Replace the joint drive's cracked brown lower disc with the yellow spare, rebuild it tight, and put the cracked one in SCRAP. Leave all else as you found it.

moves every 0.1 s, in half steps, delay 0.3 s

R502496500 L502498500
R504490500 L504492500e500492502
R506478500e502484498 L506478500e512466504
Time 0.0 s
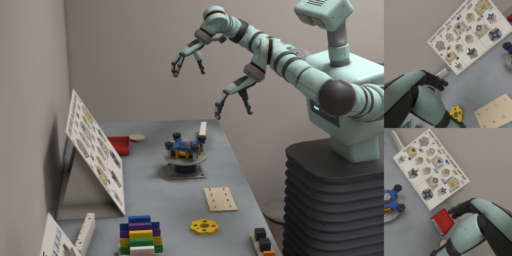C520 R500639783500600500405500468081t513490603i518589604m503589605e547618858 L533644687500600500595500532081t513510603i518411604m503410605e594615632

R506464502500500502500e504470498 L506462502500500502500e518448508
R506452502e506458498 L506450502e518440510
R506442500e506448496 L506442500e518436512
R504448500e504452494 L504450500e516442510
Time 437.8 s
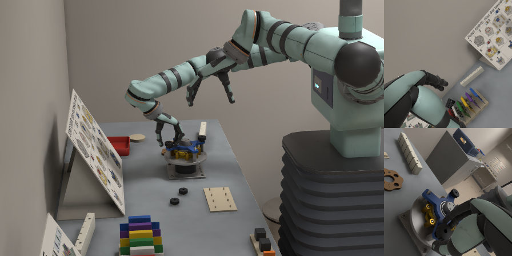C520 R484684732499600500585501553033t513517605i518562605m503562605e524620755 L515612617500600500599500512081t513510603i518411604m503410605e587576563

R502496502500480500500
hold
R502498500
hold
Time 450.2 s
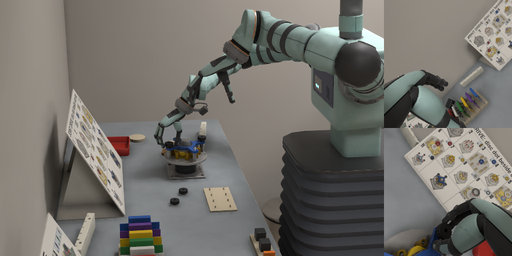C520 R485685732501600502411502455033t512516605i518562606m503561605e548624801 L515612617499600500599500512081t513510603i518411604m503410605e587576563

R498494498496394500500
R500494498496392498500
R502496496498392498500
R504496496500392498500
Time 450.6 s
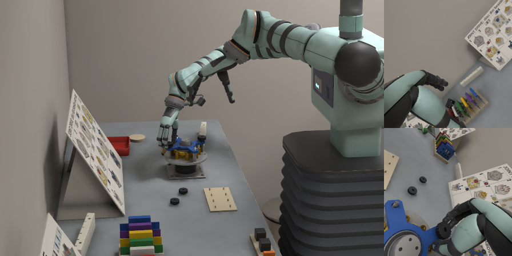C520 R484685733500600502467502406033t513516605i518562606m504562605e544624797 L515612617500600500599500512081t513510603i518411604m503410605e587576563

R504496498500390500500
R502496498500390500500
R502496498502392500500
R504494498504392500500
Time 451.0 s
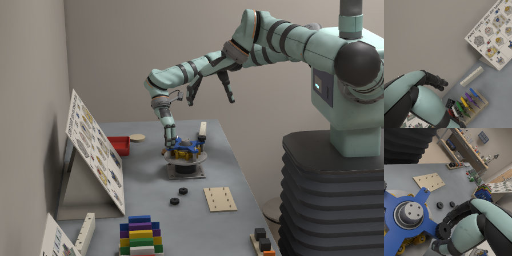C520 R484684732500600500546500411033t513516605i517562606m504562605e533627780 L515612617500600500599500512081t513510603i518411604m503410605e587576563

R504494498504392500500
R504496498502392500500
R502496500502392500500e489486452
R502496500502390502500e489476478
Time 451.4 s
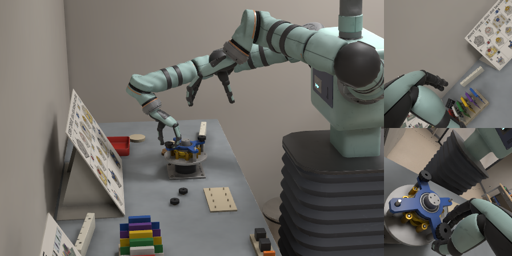C520 R484684732500600499596500473033t513516605i517562606m504562605e526625760 L515612617500600500599500512081t513510603i518411604m503410605e587576563

R504496500502392500500e494472496
R504496502502394500500e498482512
R504496502502402500500e501492522
R504496502500440500500
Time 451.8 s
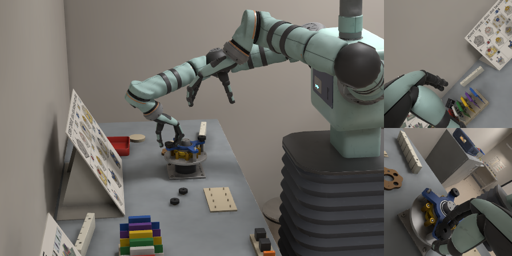C520 R484684732499600499585501553033t513516605i517562606m504562605e524620755 L515612617500600500599500512081t513510603i518411604m503410605e587576563

R502496502500478500500
hold
hold
R502498500
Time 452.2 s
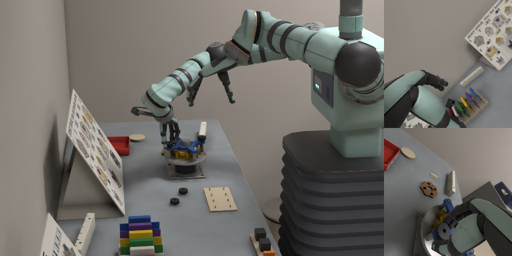C520 R484684732500600500542500591033t513516605i517562606m504562605e524619760 L515612617500600500599500512081t513510603i518411604m503410605e587576563

hold
Rt500506500i500494500m500495500
R504498502500502500500
R502498502500504500500t500506500i500494500m500495500
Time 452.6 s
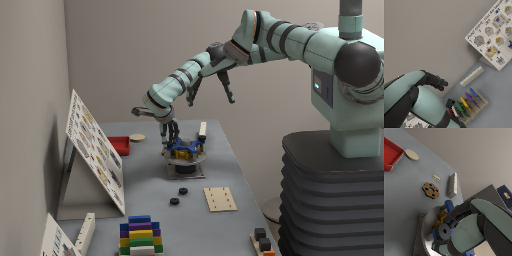C520 R484684732500600500542500591033t513516605i517562606m504562605e524620759 L515612617500600500599500512081t513510603i518411604m503410605e587576563

R502496502500506500500t500506498i500496499m500499499
R502496500500516500500t501517495i500489497m500496498
R502498500500532500500t502523491i500485494m500494497
R502496502500556500500i499485495
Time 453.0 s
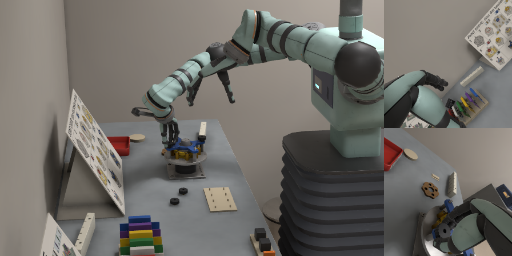C520 R484684732500600500544500590024t513521605i517558606m504557606e524619759 L515612617500600500599500512081t513510603i518411604m503410605e587576563

R502496502498584500500t503523492i499483495m500492498
R504496502498602502500t504527489i498481493m500491497
R504496502500606502500t505529488i498479492m500490497
R502496500500606500500m500491497
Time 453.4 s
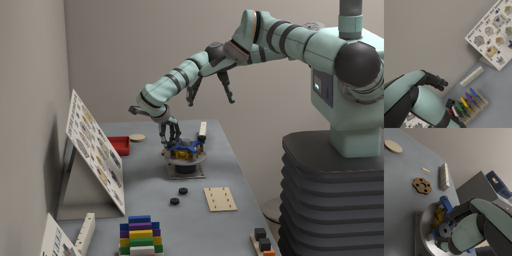C520 R484684732500600501571499570020t512524604i518557605m504556604e523618755 L515612617500600500599500512081t513510603i518411604m503410605e587576563

R502496500498606500500t504525490i500482494m501493498e511524538
R504496500498606500500t502521492i501485495m501495498e520540566
R504496502500606500500t500516495i501488497m501497499
R502496502500606500500t499510497i499493498m500499499
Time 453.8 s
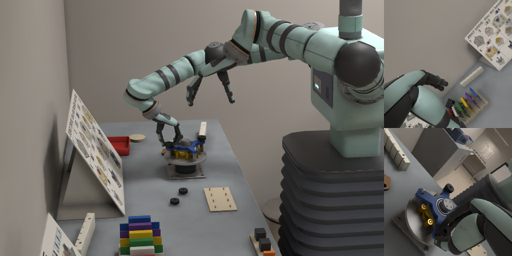C520 R484684732500600500600500497019t514524604i516557605m503555605e524620758 L515612617499600500599500512081t513510603i518411604m503410605e587576563

R504496502500606502500i499493498
R504496502498606502500t500509498
R502496500498606502500t501514496i499489497m500497499
R502496500498606502500t503522492i499485495m500494498
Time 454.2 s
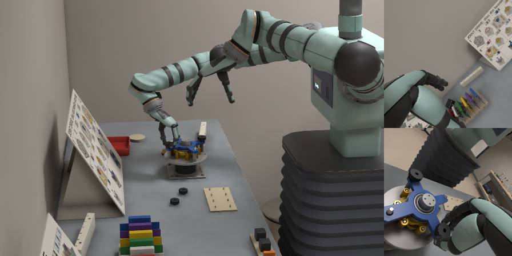C520 R484684732500600501566501425021t513523604i518557605m503556605e532624779 L515612617500600500599500512081t513510603i518411604m503410605e587576562

R502498502500606502500t503524491i499483494m501493498
R502498502500600502500t503524491
R502496500498592502500
R504498500498586502500t503523492
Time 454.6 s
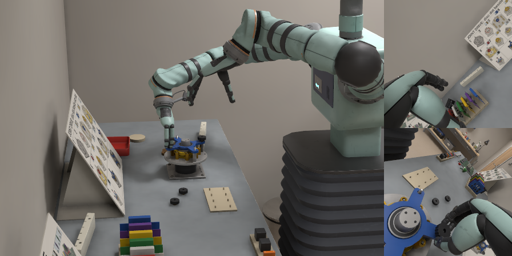C520 R484684732501600501490501401020t513524604i518557605m503555604e543621796 L515612617500600500599500512081t513510603i518411604m503410605e587576563

R504498498500586500500t503522492i498484495m500494498e512514510
R504498500500590500500t504519494i498486496m500495498e514552500
R502496502500598502500t506516495i498489497
R500496502500606502500t507515496m500495498
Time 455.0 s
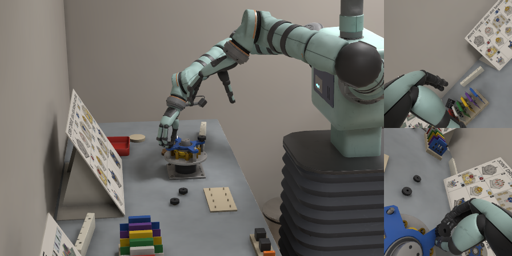C520 R485684732501600501429501430020t511524604i519556605m504556605e546617801 L515612617500600500599500512081t513510603i518411604m503410605e586576563

R502496498500608502500t508513497i499490498m500496499
R502496498502606502500t510512497i499491498m500498500
R504496496502576502500t511511498i499492498m500499500
R504496492504532502500t511508499i499494498m500501500
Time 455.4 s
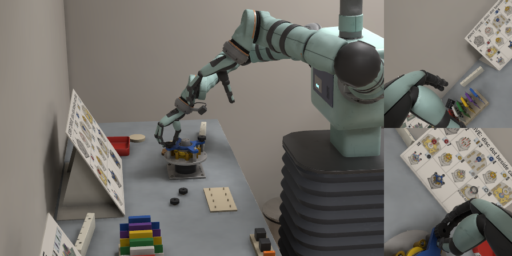C520 R484684732501600499400501498020t508524604i518557605m504555604e544628795 L515612617500600500599500512081t513510603i518411604m503410605e587576563

R502496492t510505500i499496499
Rt509504500i500496499m500502501
R502496494500500498500t507504499i500497499
Rt502502500i500498500m499500500
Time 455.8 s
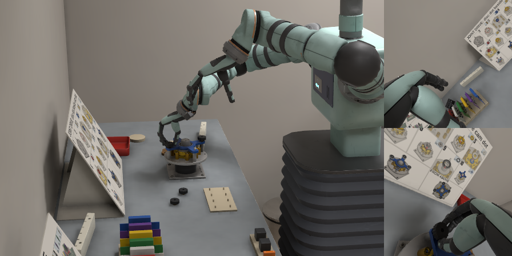C520 R484684733499600500409499541019t508523604i517556605m504554604e541632789 L515612617500600500599500512081t513510603i518411604m503410605e587576563

Rt499501500i500499500m500499499
Rt499500500i500501500m500500499
Rt500500499m501502500
Rt501499500i500502500m500502500
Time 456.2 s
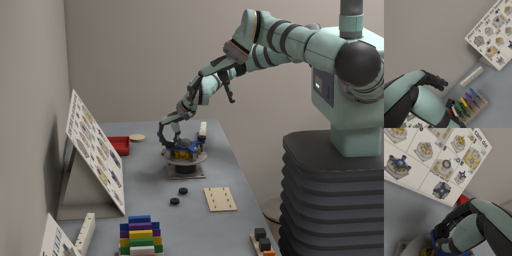C520 R484684732499600500409499542023t508521605i517557606m503555605e541632789 L515612617500600500599500512081t513510603i518411604m503410605e587576563

Rt501497500i500504500m500504500
Rt503492500i500507500m500509500
R502498502t504494500i500505500m500509501
Rm500504501
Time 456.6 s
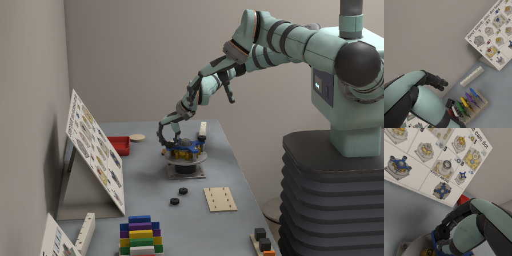C520 R484684732500600500409500542026t507520604i517559606m504557604e541632788 L515612617500600500599500512081t513510603i518411604m503410605e587576563

Rt502499500
hold
Rt501500500
R502488500
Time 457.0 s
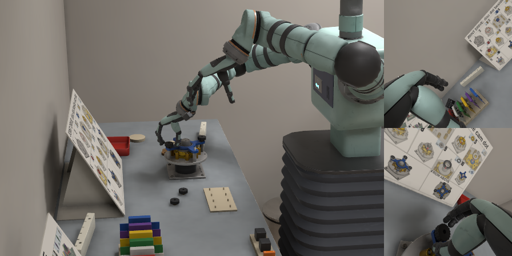C520 R484684732500600500409500541038t512514604i517565606m504565605e541632788 L515612617500600500599500512081t513510603i518411604m503410605e587576563

R502476500
R504470488500492500500
R507470468500478500500
R511484444500462500500
R512506424500448500500
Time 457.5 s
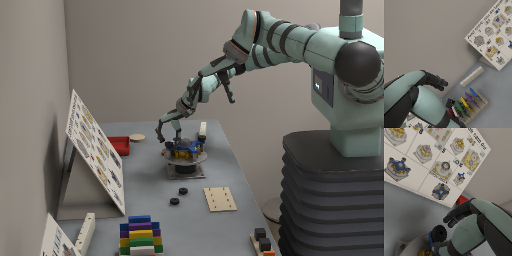C520 R484680731500600500408500539038t512514604i517565606m504565605e540630789 L515612617500600500599500512081t513510603i518411604m503410605e587576563

R512524414500440500500
R514534412500438500500
R514538412498438500500e487518466
R514538412498438500500e485514462
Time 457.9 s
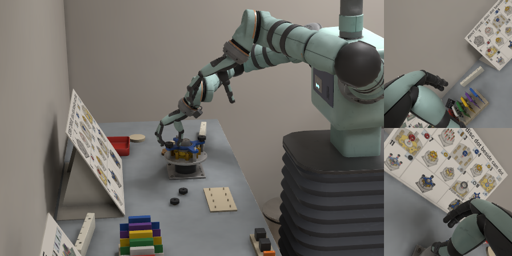C520 R486682715500600501400500504038t512514604i517565606m504565605e538632784 L515612617500600500599500512081t513510603i518411604m503410605e587576563

R514538414498438500500e485514456
R514536416498440500500e487512452
R512532426498448502500e487510454
R511528440498456502500
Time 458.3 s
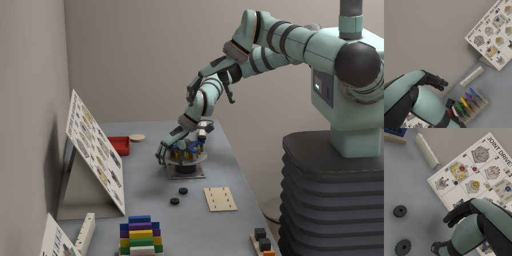C520 R489691696501600501409501458038t512514604i517565606m504565605e535636775 L515612617500600500599500512081t513510603i518411604m503410605e587576563

R507520456498468500500
R505510472498480500500
R504504486498488500500
hold
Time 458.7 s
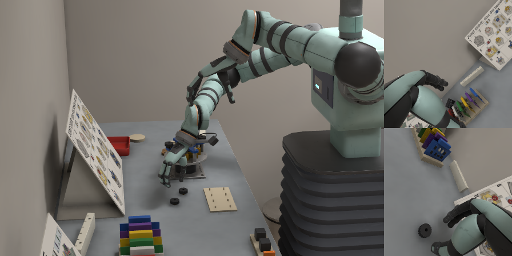C520 R490697682500600501428501431038t512514604i517565606m504565605e532637766 L515612617500600500599500512081t513510603i518411604m503410605e587576563

hold
hold
hold
R502498502
